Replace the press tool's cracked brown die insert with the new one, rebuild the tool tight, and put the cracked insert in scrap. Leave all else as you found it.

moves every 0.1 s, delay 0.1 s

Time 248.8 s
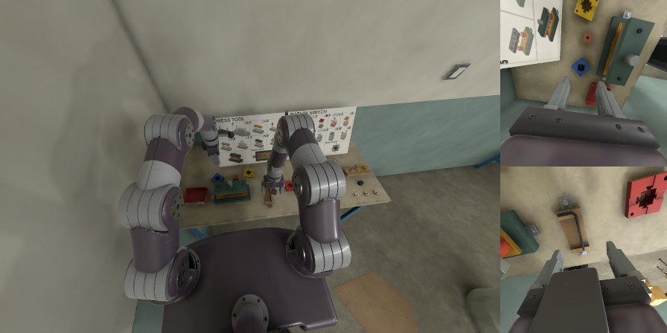C555 R528704345503598482600499508094e530580332 L456671375501600500512500401048e450573319

R531460517 L506509500
R533462520 L512520500
R534463521 L519531501
R533464521 L524540503
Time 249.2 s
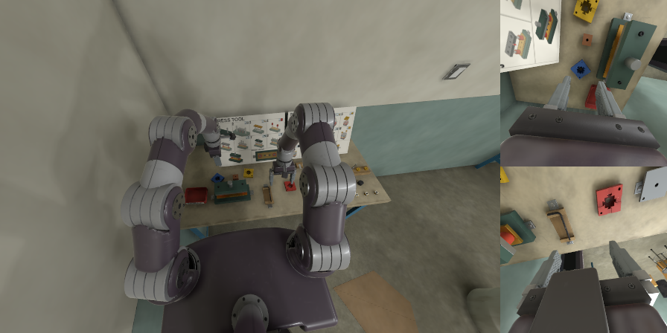C555 R542686354504597477600498508094e539571329 L461679375501600499512499401048e453578321

R528470517 L526544503
R520478512 L526545503
R511487506 L524545502
L522545502
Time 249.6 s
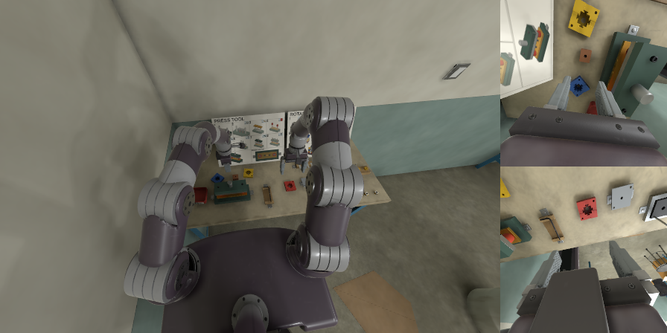C556 R551676360504597477600498508094e544567327 L470697376501600499512499401048e460594326

R500498499500500500500 L515541500501500500500
L508534499
L502520500
hold
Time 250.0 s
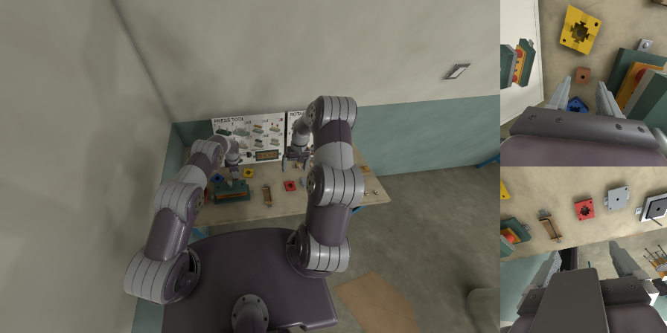C556 R551676360504597477600498508094e544567327 L476713376500600499512499401048e463607328

hold
hold
hold
hold
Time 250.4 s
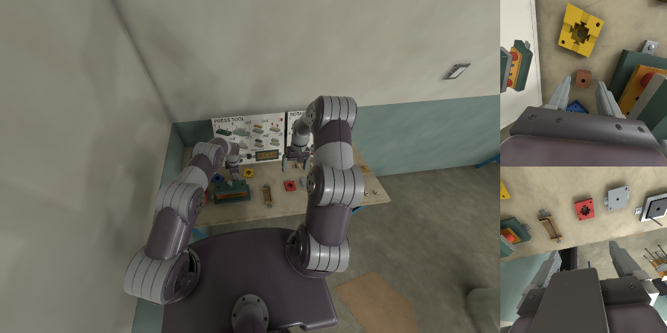C555 R551676360504597477600498508094e544567327 L476713377501600500512499401048e463607328

L499506499
L498514499
L498518499
L498516499
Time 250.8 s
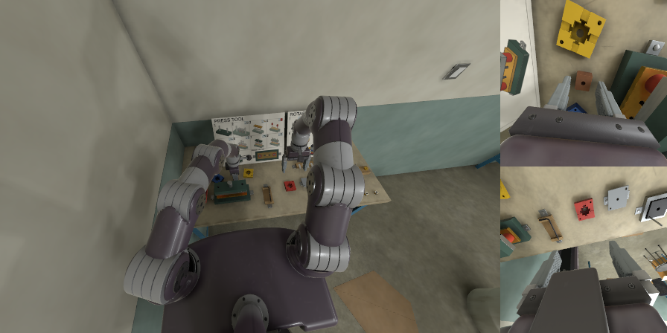C556 R551676360504597477600498508094e544567327 L475718377501600499512499401048e463612328

L499509498
L499502499
hold
L499499498500500501460
L499499498500500501460
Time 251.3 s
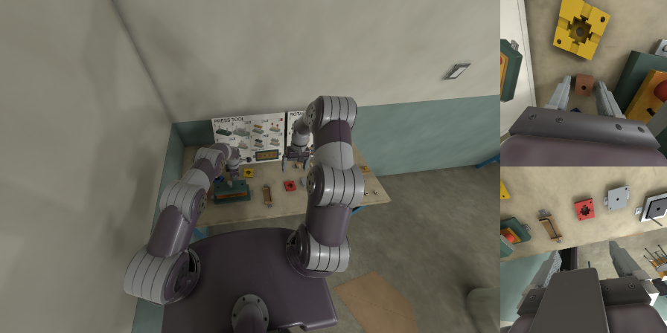C556 R551676360504597477600498508094e544567327 L475721377500600500512500401048e463614328

L500499499500500500460
L500500499500500499490
L499499499501500500490
L499499499501500500490
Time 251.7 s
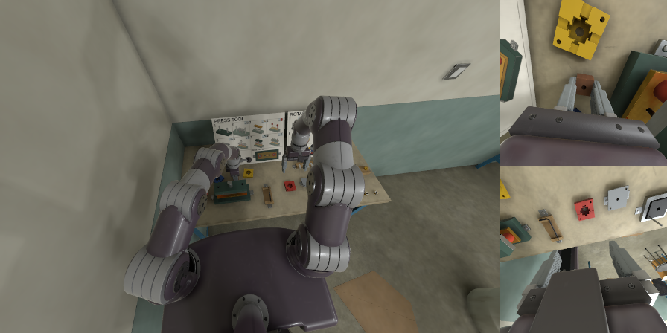C555 R551676360504597477600498508094e544567327 L475721377500600499512499401030e463614328

hold
hold
hold
hold
L500487499
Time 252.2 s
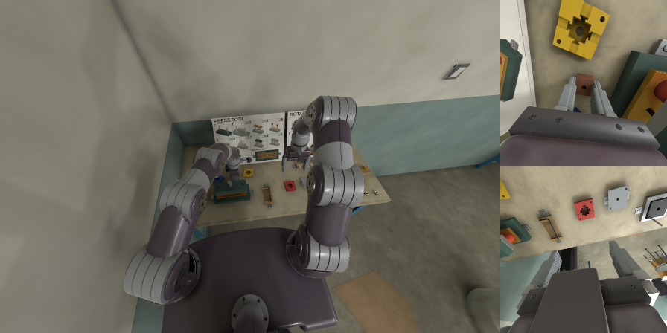C556 R551676360504597477600498508094e544567327 L475721377500600500512500401030e463614328

L500473499
L500457499
R499499498 L499448498
L499443498499500500500
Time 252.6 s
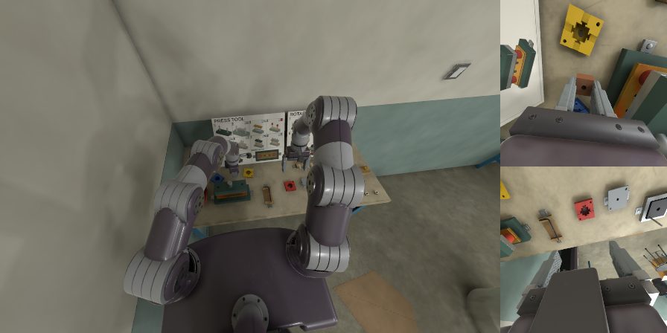C556 R551676360504597477600498508094e544567327 L475706376500600501512501401030e462600327

L498445498
L495453497499499500500
L489464493499497500500
L476479486499493500500
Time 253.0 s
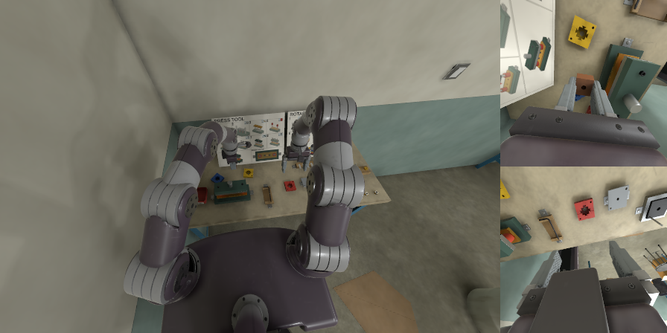C556 R551676360504597477600498508094e544568327 L473687375500600500513500401030e460584323

L464490479500490500500
L456497474500488500500
L452498472499487500500
L451498471499487501500
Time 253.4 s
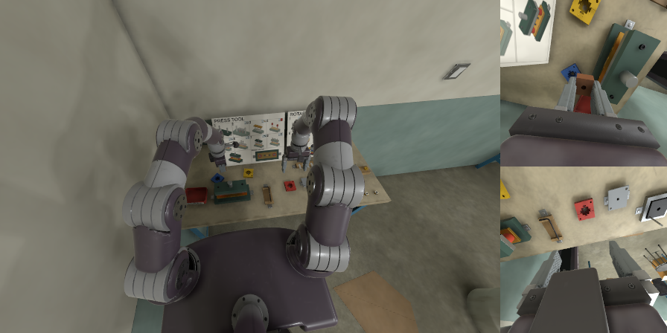C556 R551676360504597477600498508094e544568327 L456684366501600500530500405030e451576319

L451498471500487501500
L452499472500487501500
L452499472499486500500
L453501472499487500500
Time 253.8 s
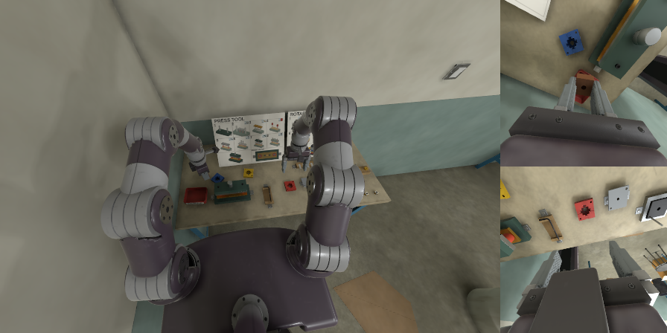C555 R551676360504597477600498508094e544568327 L436684355501600500548500412030e439570314

L456504474499488501500
L468514481500491501500
L480525488500494501500
L490539494
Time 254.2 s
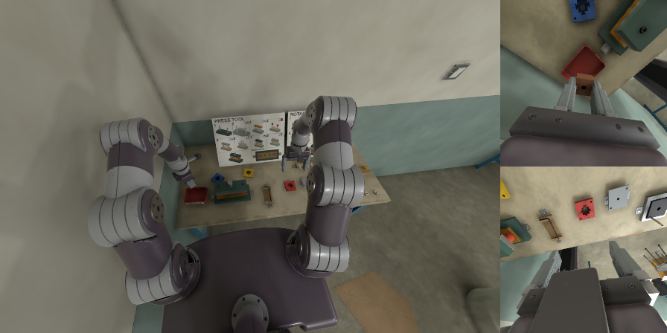C555 R551676360504597477600498508094e545568328 L422690348501600500559500419030e430573313

L497547498
L500543499
L500533499
L500517499
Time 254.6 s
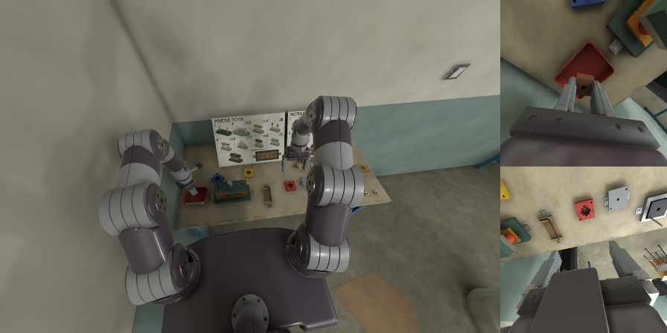C556 R551676360504597477600498508094e544567327 L421709347500600499560499420030e428587319

hold
hold
hold
Re500501502 L500506500e500509499
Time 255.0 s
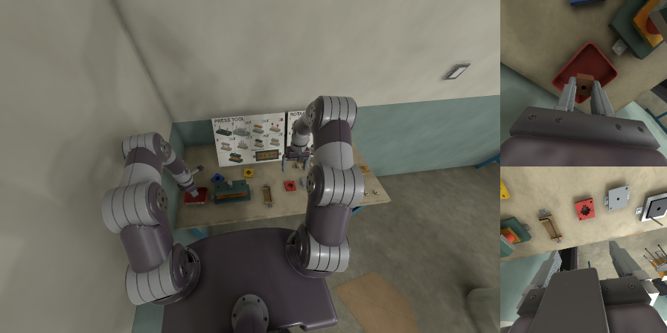C555 R551676360504597477600498508094e544568327 L421710347500600500560500420030e428588320

L501513499
L501518499
L500518499
L500516499
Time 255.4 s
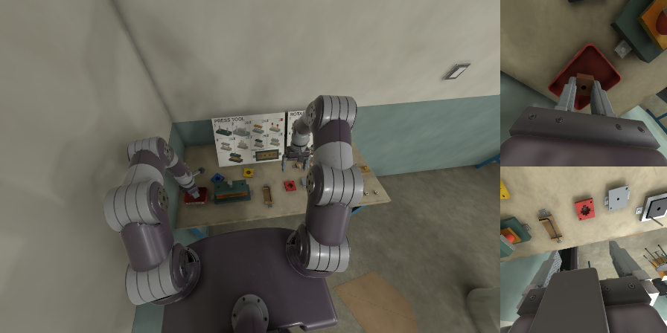C556 R551676360504597477600498508094e544567327 L422717347500600500560500420030e428595321

L500512499
L500506499
hold
hold
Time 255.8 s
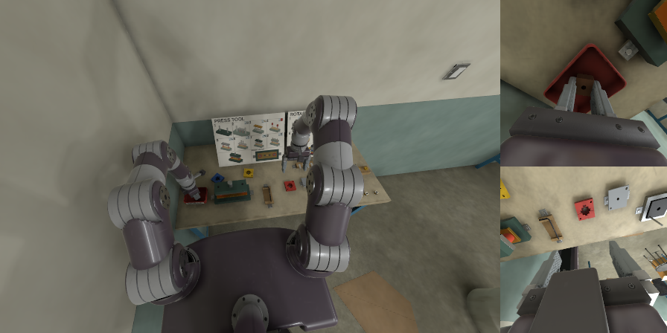C555 R551676360504597477600498508094e544567328 L421720347500600500560500420030e427597322

hold
L500501499500500500510
L500500499
hold
hold
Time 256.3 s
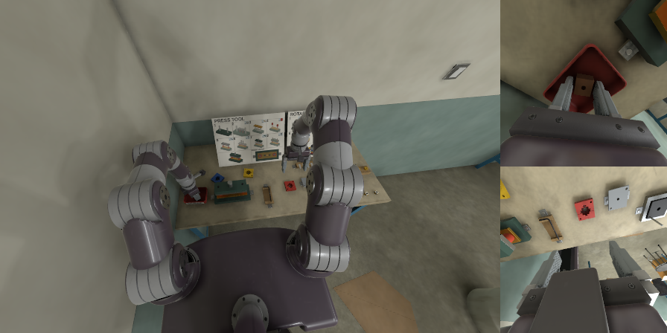C556 R551676360504597477600498508094e544567327 L422720347500600500560500420040e428598321

L500498499
hold
hold
hold
L500489499
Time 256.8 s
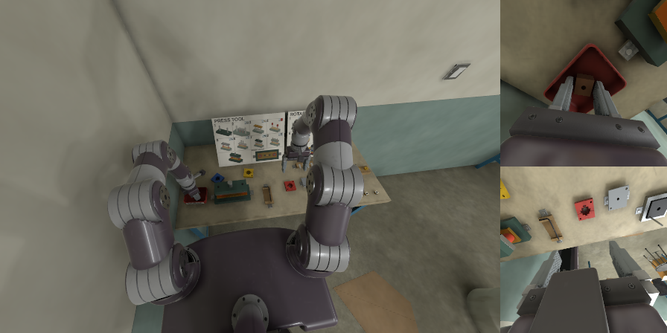C555 R551676360504597477600498508094e544567327 L422720347500600500560500420040e427597321

L500477498500500500540
L500465496500500500540
L501458493500500500540
L502455485500500500519
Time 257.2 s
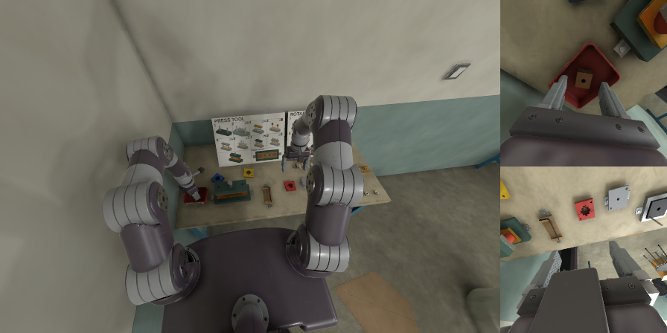C556 R551676360504597477600498508094e544567327 L422709346500600500560500420084e428585317

L503457477
L504461470
L504465468
L504473472
